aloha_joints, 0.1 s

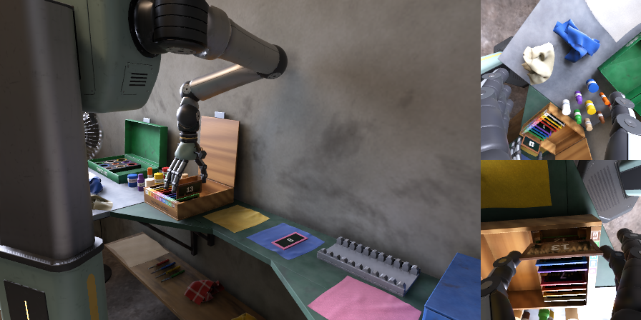R joints 83 24 -112 119 -70 -18 29, 366 -84 118, 1 1 -100, -90 44 0, 104, tips 0 -62 146, 23 78 145, 0 59 148, -23 77 145. L joints 137 75 -134 133 -84 9 -22, 368 373 303, -1 0 -100, 97 25 -1, 126, tips 0 76 145, 23 -74 147, 0 -74 147, -23 -74 147. Torso joints 880. Base. Camera -543 -585 454, 92 32 -24, 33 -94 2
[2.384, 1.316, -2.344, 2.313, -1.467, 0.155, -0.385, 1.00, 0.000, 0.076, 0.145, 0.023, -0.074, 0.147, 0.000, -0.074, 0.147, -0.023, -0.074, 0.147, 1.447, 0.422, -1.952, 2.073, -1.230, -0.315, 0.498, 0.82, 0.000, -0.062, 0.146, 0.023, 0.078, 0.145, 0.000, 0.059, 0.148, -0.023, 0.077, 0.145, 0.880, 0.000, 0.000, 0.000]

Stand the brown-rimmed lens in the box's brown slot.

[2.384, 1.316, -2.344, 2.313, -1.467, 0.155, -0.385, 1.00, 0.000, 0.076, 0.145, 0.023, -0.074, 0.147, 0.000, -0.074, 0.147, -0.023, -0.074, 0.147, 1.449, 0.427, -1.952, 2.075, -1.230, -0.315, 0.496, 0.71, 0.000, -0.057, 0.147, 0.023, 0.077, 0.145, 0.000, 0.050, 0.149, -0.023, 0.078, 0.145, 0.880, 0.000, 0.000, 0.000]
